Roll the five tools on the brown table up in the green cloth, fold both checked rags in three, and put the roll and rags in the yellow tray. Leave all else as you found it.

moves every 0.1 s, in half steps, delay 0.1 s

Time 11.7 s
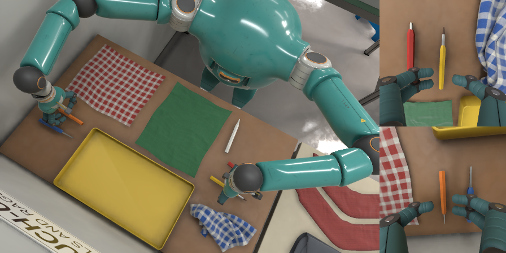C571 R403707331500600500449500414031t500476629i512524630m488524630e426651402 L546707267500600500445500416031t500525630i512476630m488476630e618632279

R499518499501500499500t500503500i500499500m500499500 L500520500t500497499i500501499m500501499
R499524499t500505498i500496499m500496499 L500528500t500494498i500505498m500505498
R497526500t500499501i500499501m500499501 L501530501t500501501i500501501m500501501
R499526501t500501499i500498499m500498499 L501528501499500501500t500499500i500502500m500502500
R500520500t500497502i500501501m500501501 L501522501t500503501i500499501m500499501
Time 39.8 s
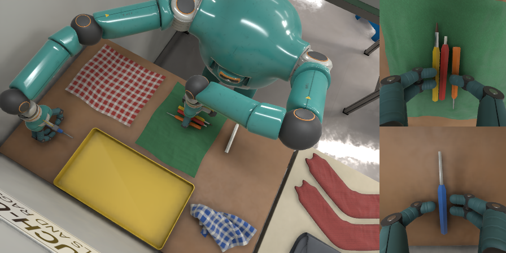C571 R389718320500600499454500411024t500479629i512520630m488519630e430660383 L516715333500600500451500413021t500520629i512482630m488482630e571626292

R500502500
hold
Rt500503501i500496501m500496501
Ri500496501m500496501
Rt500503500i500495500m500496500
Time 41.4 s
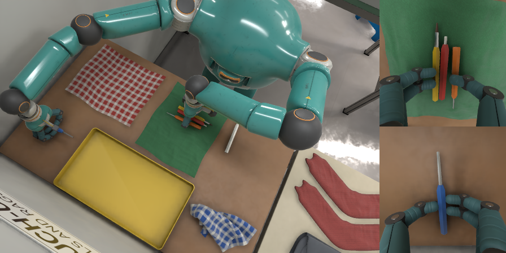C571 R389718320501600500454500411011t500485629i512513630m488513630e430660383 L516715333500600500451500413022t500520629i512481630m488481630e571625292

R499480501 L501482501
R500482500 L500484500
R500484500 L500486500
R500490500 L500490500
hold
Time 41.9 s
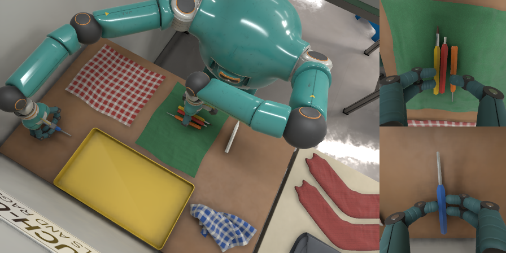C571 R389713320501600500454500411011t500485629i512513630m488513630e430658383 L516710333500600500451500413022t500520629i512481630m488481630e572623292

hold
hold
R503494500500498500500 L501498499t500501500i500499500m500498500
R506486500500494500500 L503494497500502500500
R511472503501490501500 L509490494500506500500m500499500
R518462504501484501500 L511486492500508500500t500501500i500499500
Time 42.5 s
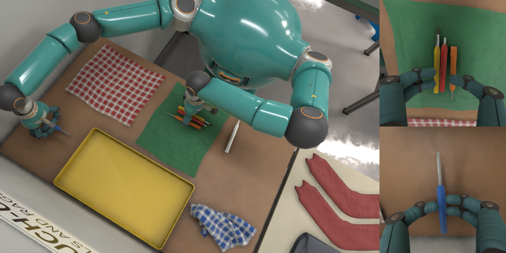C571 R390711320500600499456500410011t500485629i512513630m488513630e430657383 L516709333500600500451500413023t500521629i512480631m488480630e573623292

R525450506500478500500 L514484489500510500500
R530444507500474500500 L516482487500512500500
R537452509500468500500 L519486487500514500500
R541466508500464500500 L517492489500516500500
R544482508501464499500 L517498492500518500500
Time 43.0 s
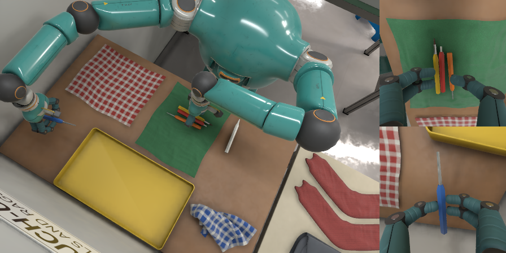C571 R397699321500600500476500403011t500485629i512512630m488513630e429652389 L520705330500600500442500418025t500521629i512480631m488480630e579622290

R547492505501464499500 L516500493500518500500
R545498506500464500500e497490525 L514500492500516500500
R545498506500464500500 L514500492500516500500
R545498506500464500500 L516500493500518500500
R547498505501464499500 L516500490499518499500
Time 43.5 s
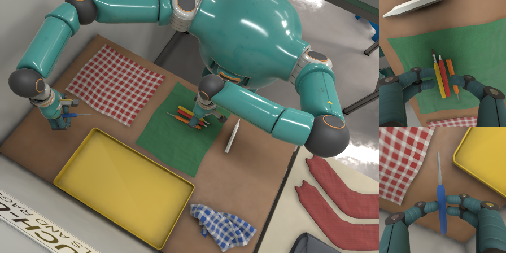C571 R409696323499600500511500401011t500485629i512512630m488513630e428650395 L525705327499600500430500429025t500521629i512480631m488480630e584623287

R545498506501464499500 L516500490499516499500
R547498508500464500500 L516500493500516500500
R547498508499462499500 L516500493500518500500
R547498505500462497500 L514500492500518500500
R547498505501464499500 L514500492500518500500
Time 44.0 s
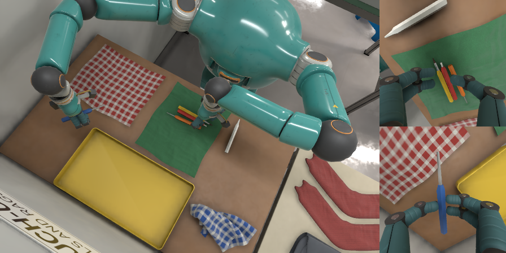C571 R422696325499600500544500410011t500485629i512512630m488513630e427649399 L529705325499600500419499441025t500521629i512480631m488480630e589624285

R545498506500464500500 L514500492500516500500
R545498506500464500500 L516500493500516500500e517498497
R547498505501464499500 L516500493499518499500
R547498505501464499500 L514500492499518499500
R545498506500464500500e501492501 L514500492501516499500
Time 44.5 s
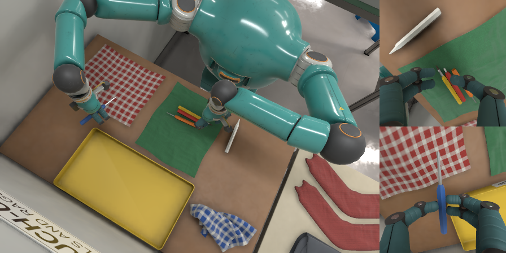C571 R435695327500600501572501430011t500485629i512512630m488513630e427649400 L533705323499600500411499455025t500521629i512480631m488480630e593625284

R545498506500464500500 L517500492501516499500
R545496506500464500500 L516502493500518500500
R547500505501464499500 L514502492500518500500
R548500503500464497500 L514500492500516500500
R551502503500462497500 L516500493500516500500
